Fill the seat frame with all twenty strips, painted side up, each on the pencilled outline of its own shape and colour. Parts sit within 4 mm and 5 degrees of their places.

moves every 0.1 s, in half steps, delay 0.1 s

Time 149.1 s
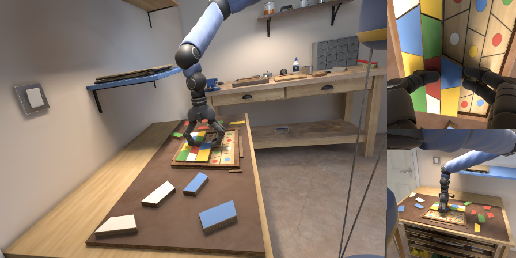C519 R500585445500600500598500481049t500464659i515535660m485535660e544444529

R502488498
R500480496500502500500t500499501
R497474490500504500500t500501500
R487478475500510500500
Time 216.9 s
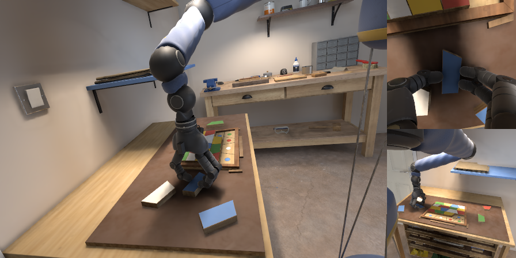C519 R490588385500600500586500448032t500472658i515526660m485526660e515457480

R502484498
R502474498
R504464500500502502500t500507497i500494498m500494498
R505460510500510500500
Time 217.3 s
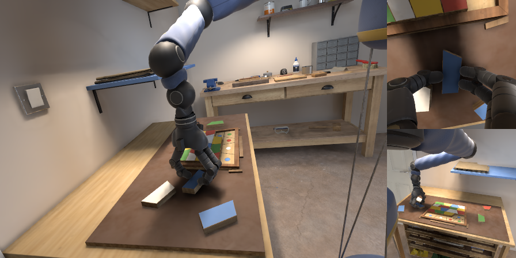C519 R490584385500600500585500448032t500472659i515526660m485526660e515455481

R510462527500524500500
R517470549500544500500e521488553
R528484572500564500500e534496574
R535494592500580500500e549510591
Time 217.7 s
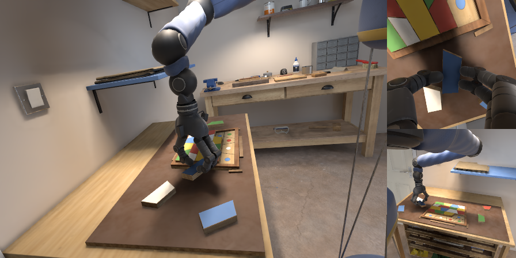C519 R493578395499600500565500424032t500472659i515526660m485526660e519452493

R538498604500592498500e558512600
R538496608500596498500e564508600
R540498609500598500500e572506603
R540498609500596500500e576506597
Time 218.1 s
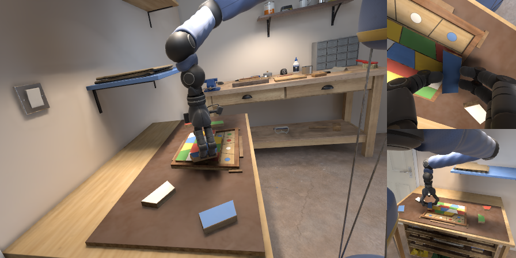C519 R501578418500600500501500400032t500472659i515526660m485526660e533454514

R538496608500596500500e579498593
R540498609500598500500e583496589
R540498607500598500500e585492585
R538498606500596498500
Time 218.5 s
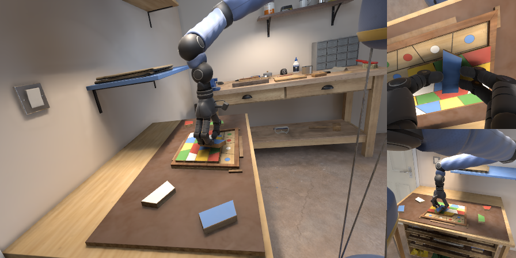C519 R508578442499600500434500425032t500472659i515526660m485526660e551453534

R538498606500594498500
R536498602500588500500
R535498592500580500500
R529496578500570500500e569484546
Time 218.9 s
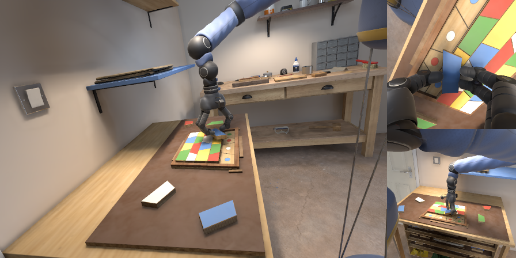C519 R516578464500600500402500481032t500472659i515526660m485526660e569451548

R524500562500558500500e554482535
R517502547502544500500
R514502533502530500500
R509502519500518500500
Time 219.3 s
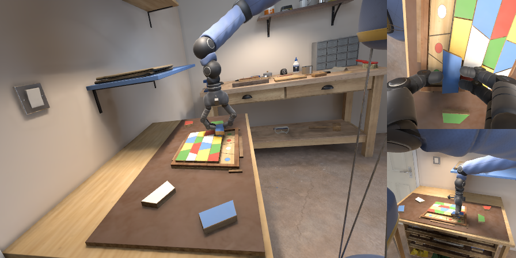C519 R520579476500600500401500516032t500472659i515526660m485526660e578448554

R506500508500508500500
R504498502500504500500
hold
hold
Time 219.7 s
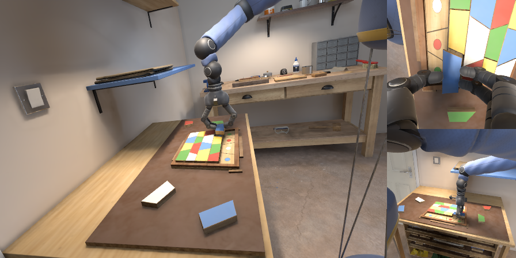C519 R520579477500600500402500520032t500472659i515526660m485526660e580448555

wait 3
R496498498
R490500497500498500500
R492502498
R498502500
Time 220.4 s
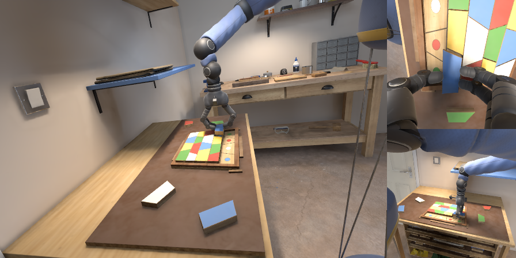C519 R519580477501600500402501519032t500472659i515526660m485526660e578448554

R502506500
R502510498
R500510496
R498508496
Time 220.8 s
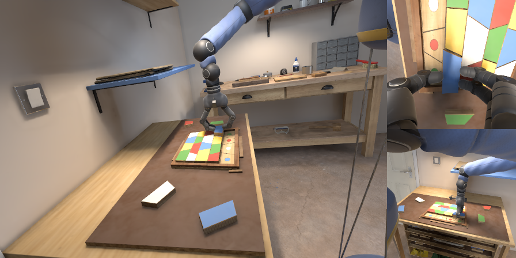C519 R518582477501600500402501519032t500472659i515526660m485526660e578449554

R498508498
R500510498
R502508498
R502504498
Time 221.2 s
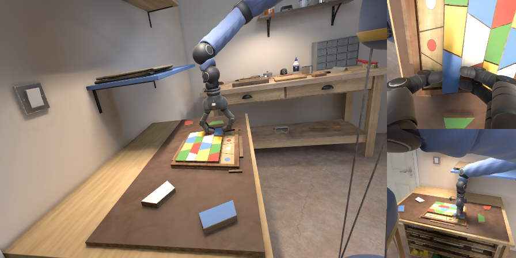C519 R518585477501600500402501519032t500472659i515526660m485526660e577450553

R502500498
hold
hold
Rt500504499i500497499m500497499
Rt500499500i500499500m500499500
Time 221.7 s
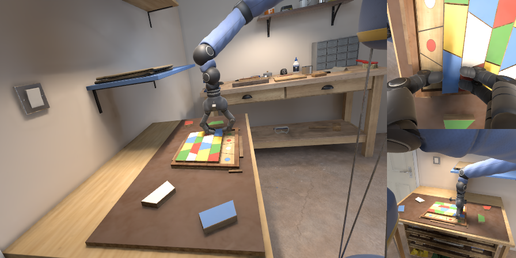C519 R518585477500600500402500519032t500472659i515526660m485526660e577451553

Rt500498500i500502500m500502500
Rt500497500i500503500m500503500
Rt500496500i500505500m500505500
Rt500493500i500510501m500510501
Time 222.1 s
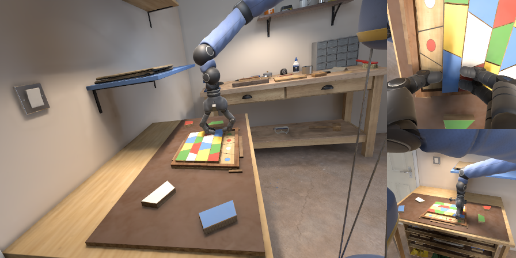C519 R518585477500600500402500519036t500469659i515527660m485527660e577451553

Rt500494501i500511502m500511502
Ri500510502m500510502
Ri500508502m500508502
Ri500506502m500506502
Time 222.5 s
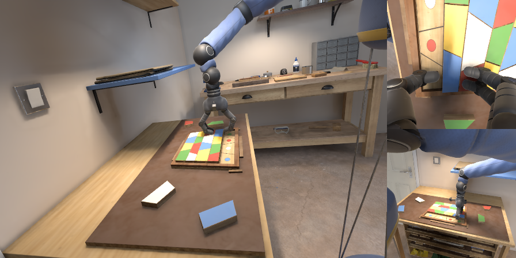C519 R518585477500600500402500519050t500463660i515536660m485536660e577450553

R500496498i500504502m500504502
R500490498
R500482494500498500500i500502502m500501502
R501474488500496500500i500498500m500498500
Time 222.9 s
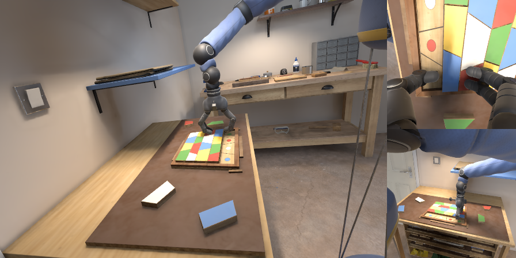C519 R517583476500600500402500519055t500463660i515540662m485540663e577450553

R500476470500488500500i500496499m500496499
R497486446500476500500m500496499
R493494417502462500500i500497499e438514460
R486498393502450500500e419518445
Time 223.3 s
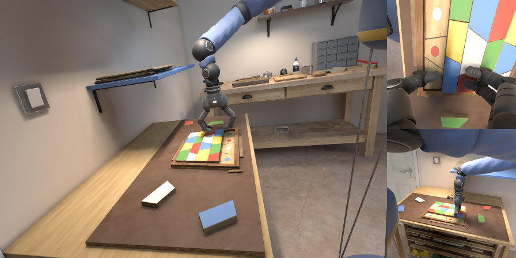C519 R517580469500600500400500506051t500463660i515537662m485536662e570451549

R483498377500444500500i500499500e410524430
R486498373500440498500e410524426
R488496371500440500500e411522418
R488496371500440500500
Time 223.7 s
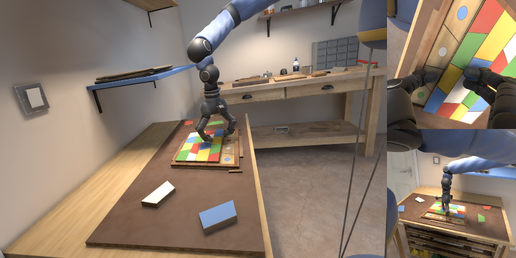C519 R513581443500600500407500464051t500463660i515536661m485536662e550456533

R486496371500438500500
R486496371500438500500
R486496371500440500500e422514395
R486498371500440500500e426508393
